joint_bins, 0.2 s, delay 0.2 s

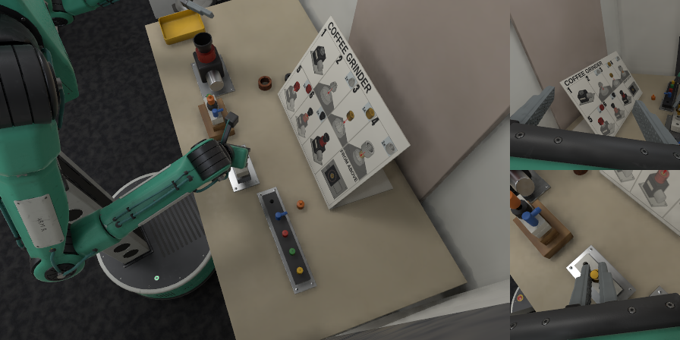R joints -25 9 7 127 36 -75 134, 377 -232 110, 43 41 -80, 70 -71 1, 11. L joints 5 28 -20 117 -93 41 -73, 525 72 326, 44 -90 -7, -85 -39 -36, 110. Torso joints 905. Base. Camera 231 -695 944, 17 41 -90, 87 -50 -6

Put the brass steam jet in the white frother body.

127 128 128 126 128 130 126 0 128 128 128 128 128 128 128 255 128 128 128 128
